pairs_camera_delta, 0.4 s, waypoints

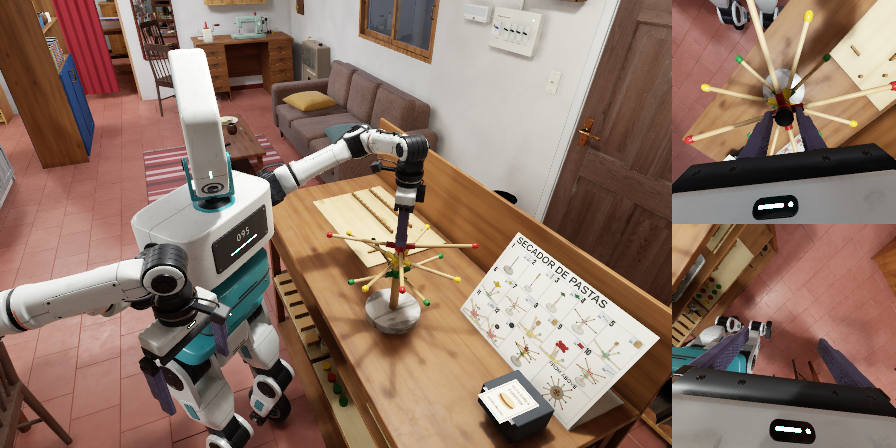R -256 281 756, -1 83 56, -47 49 -73, 128. L 179 34 1113, -1 82 57, 24 -55 80, 43. Base. Camera 949, 1 -83 -56

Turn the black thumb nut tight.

R: position x=+0 y=+0 z=+0 | L: position x=+0 y=+0 z=+0 rotation rx=+0.5 ry=-43.1 rz=-29.8 | base forward=+0 left=+0 turn_left=+0.0
